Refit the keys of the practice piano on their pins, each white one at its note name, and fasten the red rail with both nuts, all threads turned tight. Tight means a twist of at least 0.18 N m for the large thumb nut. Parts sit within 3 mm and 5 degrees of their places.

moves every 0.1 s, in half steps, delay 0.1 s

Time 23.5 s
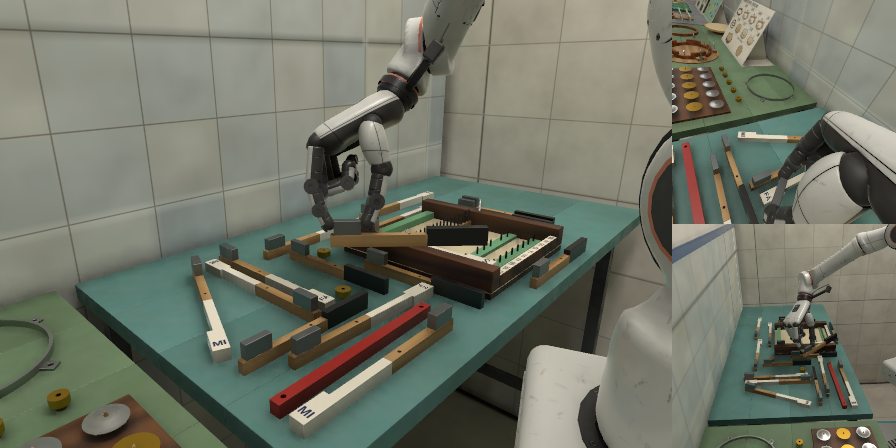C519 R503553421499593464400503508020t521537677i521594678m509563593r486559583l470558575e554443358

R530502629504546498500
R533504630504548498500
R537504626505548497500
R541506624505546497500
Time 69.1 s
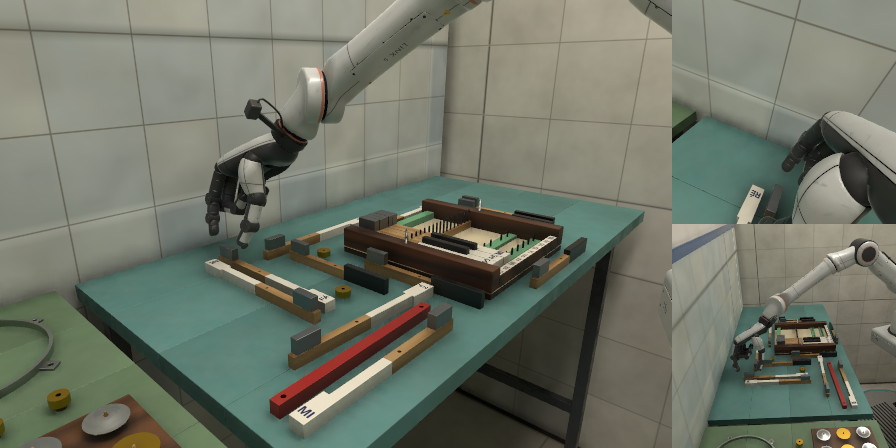C519 R450571455476594476428499570044t522521676i521611678m509562605r486557594l470555584e568465400

R502516499
R502526499
R502528499498500501500t499504500i500496500
R502524499t499504500i500496500
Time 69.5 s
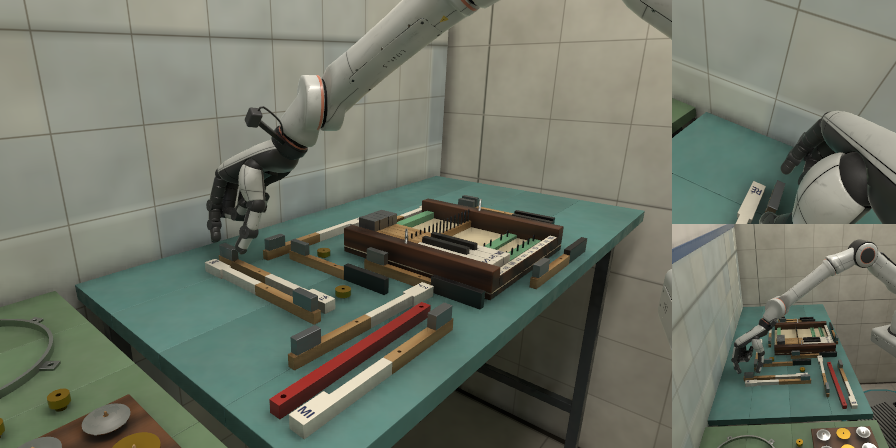C519 R450574455476594476428500570036t522527676i521606678m509562605r486557594l470555584e568466400

R500514500t500504500i500496500
Rt500504500i500496500
Rt500504500i500496500
Ri500496500
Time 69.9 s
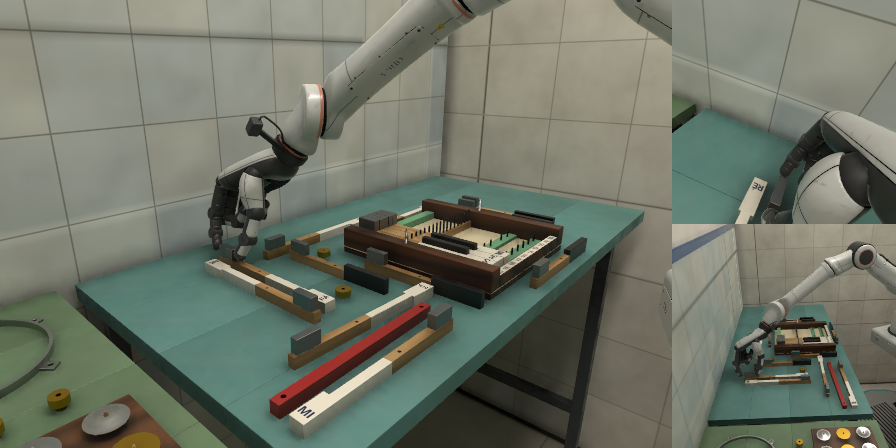C519 R450577455476594475428500569029t521532676i521602678m509562605r486557594l470555584e567468401

Rt500503500i500496500
Rt501503500i500496500
Rt501503500i500496500
Rt500504500i499496500
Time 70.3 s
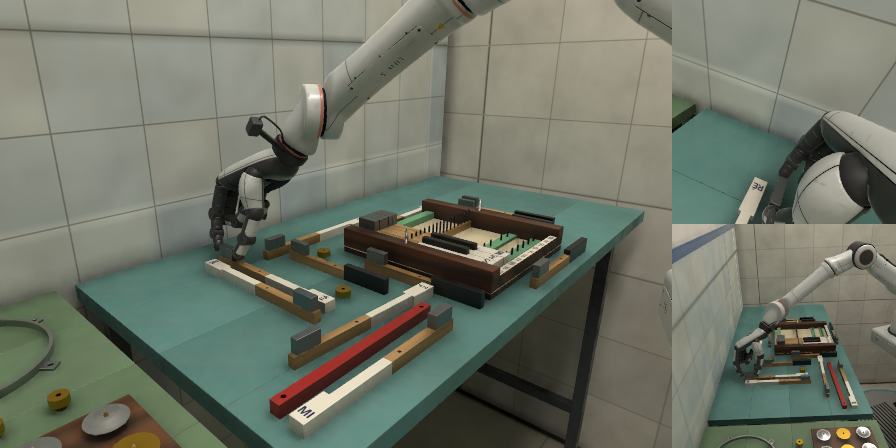C519 R450577455476594475428500570023t521536676i522597678m509562605r486557594l470555584e567468401

Ri500496500
Rt499500500i500499500
Rt501503499i501496499m500500498r500500498l500501498
R502500499t501504499i501495499m500499495r500500496l501501496
R502492499t500506499i500494499r500500496
R503478501m500500495r500500496l501501496
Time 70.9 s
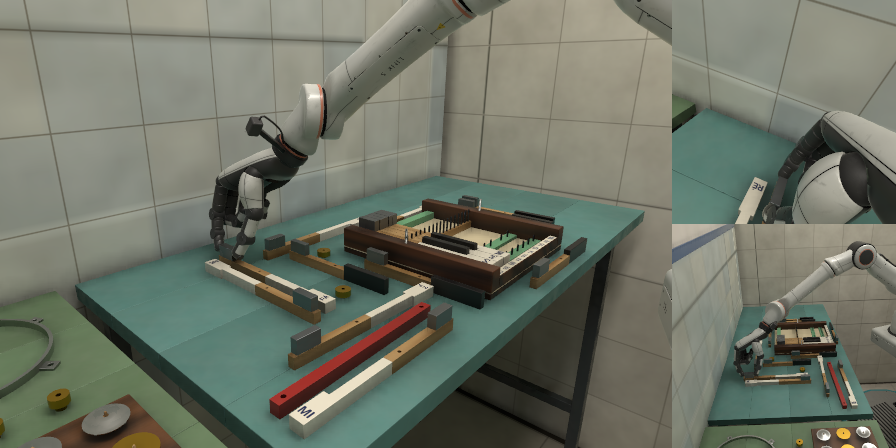C519 R450577455476594475428500570020t522537676i522595678m509562603r486557592l470556582e567468401

R511452503t500506499m500500495r500500496l500501497
R525430509t501506499r500500496l500501497
R552418519499500498500m500500496r500501496l500501497
R577420528
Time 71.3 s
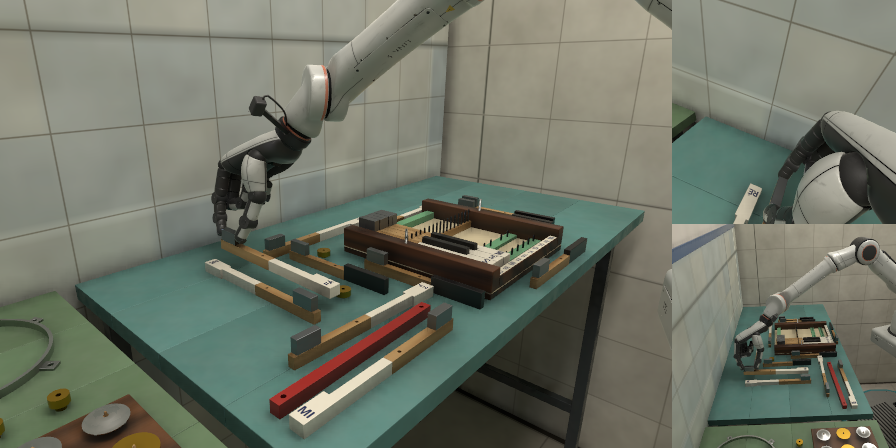C519 R453567456475594476428499570020t521537676i521594678m509562596r486557586l470557578e571463399

R598436537m500501497r499502498l500501498
R609462540496498497500
R615484544495498496500
R613496543
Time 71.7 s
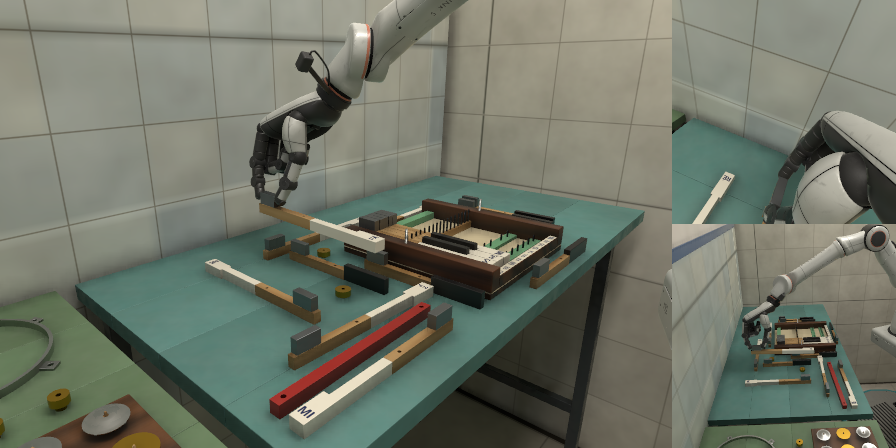C519 R472554464475594476429499570020t521537676i521594678m510563593r486559583l469558575e584451397

R615502544497500495500
R615502544
R613502543
R615506542496498497500
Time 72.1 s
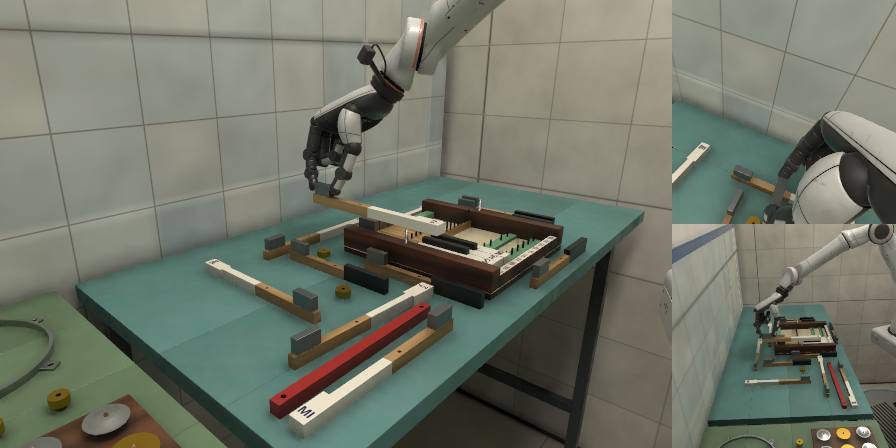C519 R497553473477594475429501570020t521537676i521594678m510563593r486559583l469558575e595446398

R611512539495498496500
R604520539
R580532529
R555542520
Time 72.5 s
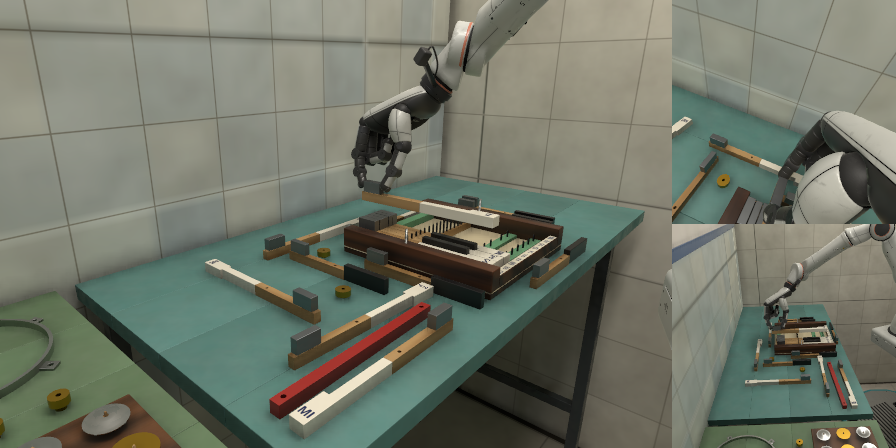C519 R518554481478594473429503570020t521537676i521594678m510563593r486559583l469558575e604444400

R528536510
R511522503
hold
R502502499501500497500
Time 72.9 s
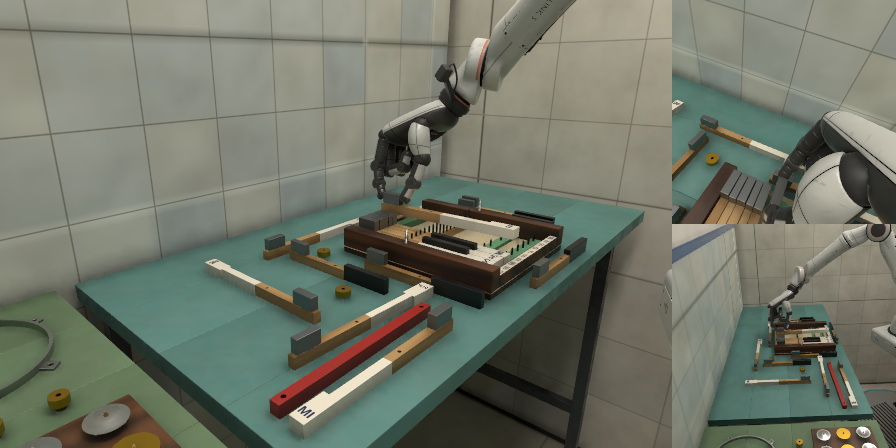C519 R528561485478594473428504570020t521537676i521594678m510563593r486559583l469558575e605446404

R502500499
hold
hold
hold
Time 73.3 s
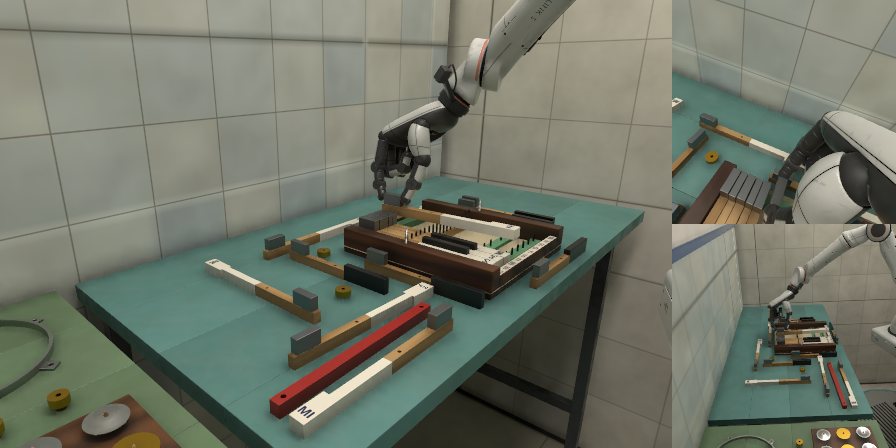C519 R528561485479594473428504570020t521537676i521594678m510563593r486559583l469558575e605446404

R499502498
hold
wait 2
R496502497
R493504495497500499500
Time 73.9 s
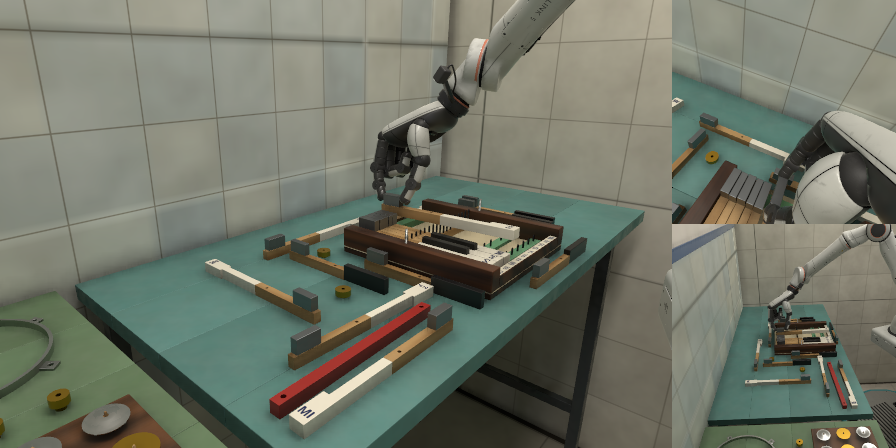C519 R528562485479594473428504570020t521537676i521594678m510563593r486559583l469558575e605446404

R495506496
R499506498
R501510497
R501514497
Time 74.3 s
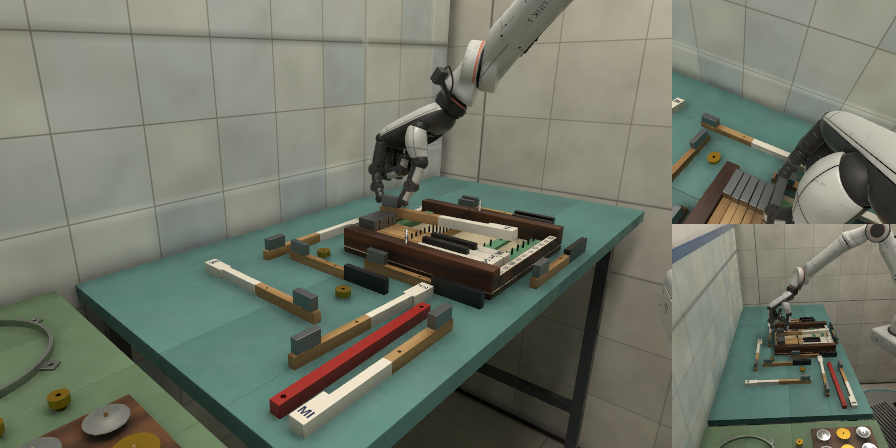C519 R527562484480594472428505570020t521537676i521594678m510563593r486559583l469558575e604447404

R500514500
R500512500
hold
hold
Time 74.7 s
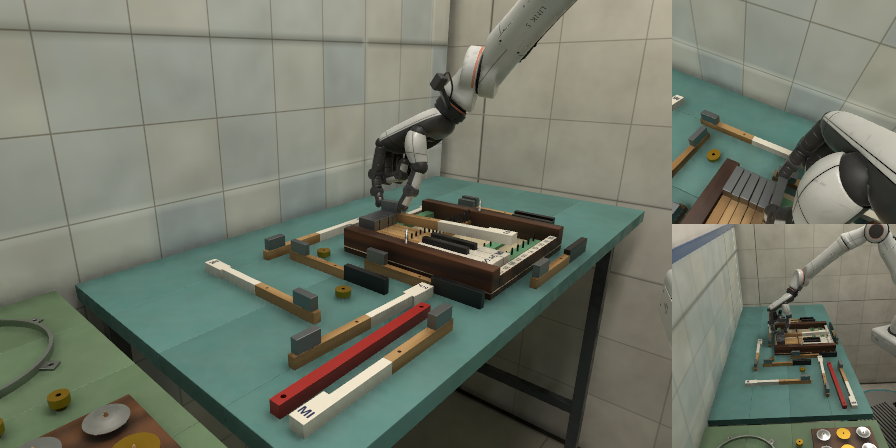C519 R527565484480594472428505569020t521537676i521594678m510563593r486559583l469558575e604447406

hold
R502508499
R502514499502500499500
R502516499
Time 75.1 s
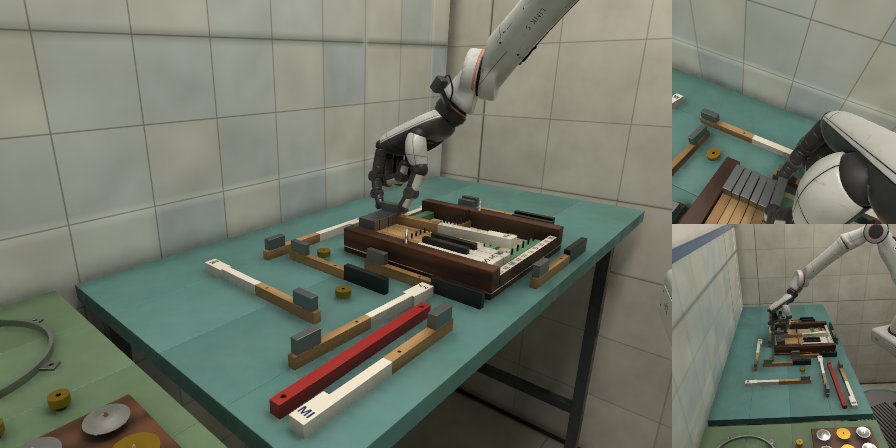C519 R527566484480594472428505570020t521537676i521594678m510563593r486559583l469558575e604448406

R501516497
R502514499501502502500
R504508498505502504500
R503504496505500504500
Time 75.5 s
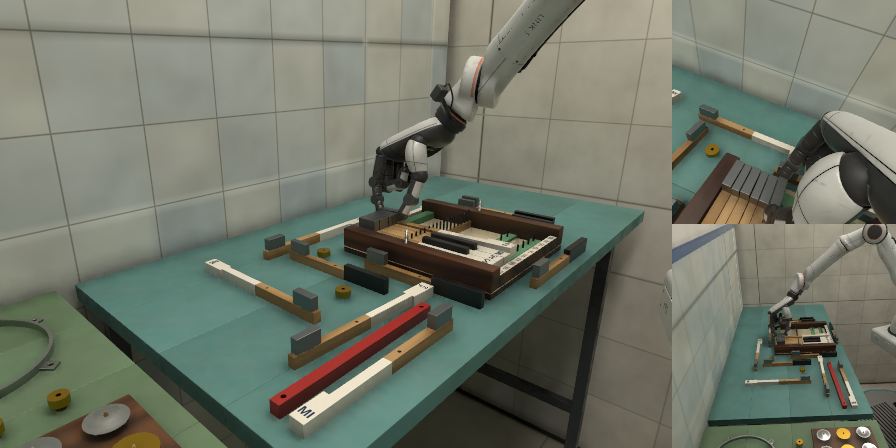C519 R527569484479594473429505570020t521537676i521594678m510563593r486559583l469558575e603448407

R503502496
R502502499501500502500
hold
hold
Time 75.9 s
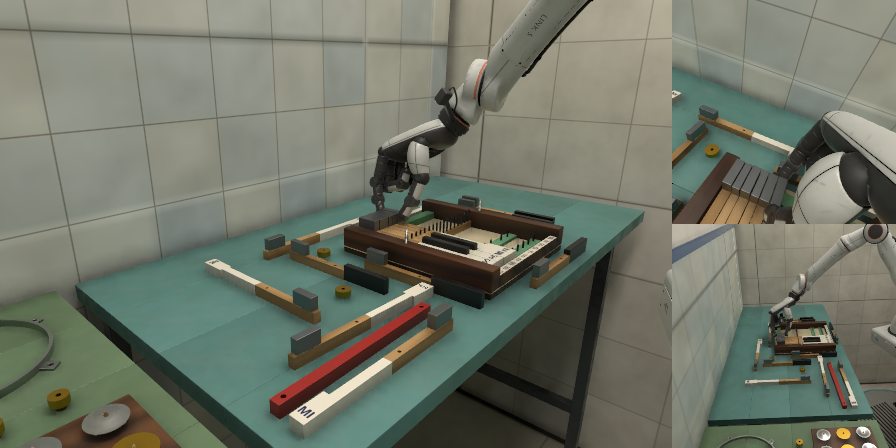C519 R527569484477594475429501570020t521537676i521594678m510563593r486559583l469558575e604448406

hold
Rt500503499i500498499
R501500497t500499500i500499500
Ri500501500
R500500500t500498500i500502500
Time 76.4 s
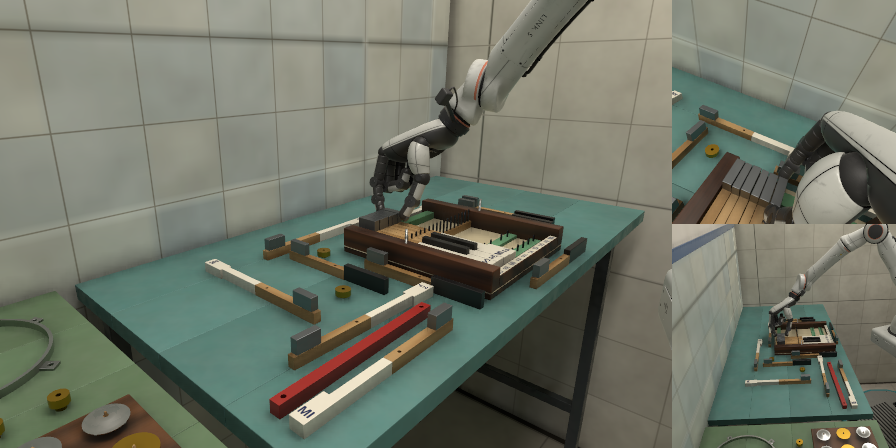C519 R527569484477594475429501570022t521536676i521595678m510563593r486559583l469558575e604448406

R500500500t500498500i500502500
Rt500497500i500503500
Rt500492500i500509500m500500503r500499503l501498503
Rt500491500i500511500r501497505l501498505
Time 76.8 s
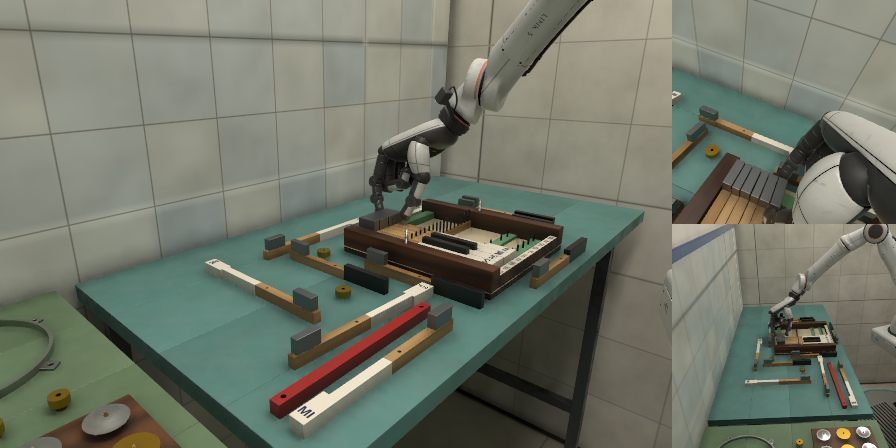C519 R527569484477594475429501570026t521533676i521598678m510563593r486559583l469558575e604448406

R501498497t501499500i500502500m499500509r501497505l500500504
R500488496t501497500i500503500m499500508r500498504l500500504
R497476490500500496500t500494500i500506500m499500508r500500503
R494464481501500490500t500493500i500507500m500500503r500500503l500500502
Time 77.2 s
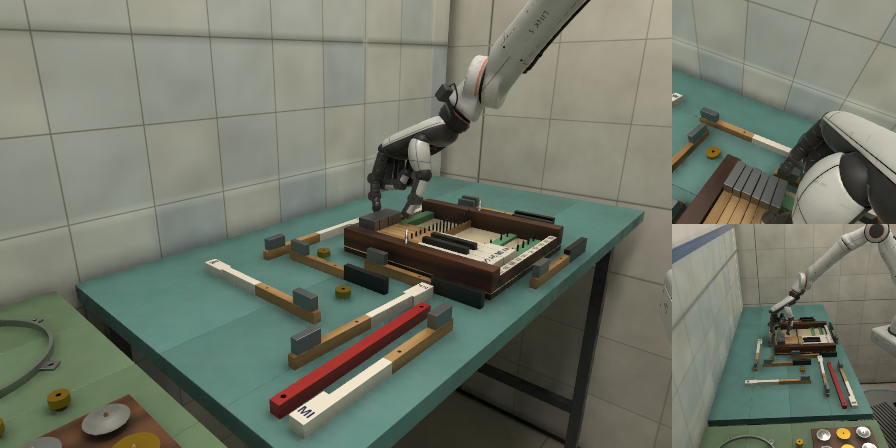C519 R527568483477594475429501570034t521528676i521605678m509562601r486556589l469557580e604447405

R488460470503498485500m500500502l500500502
R484474459503498480500m500500501r500501502
R481490453504498477500l501499501
R482498451508498477500r499501502l501499501
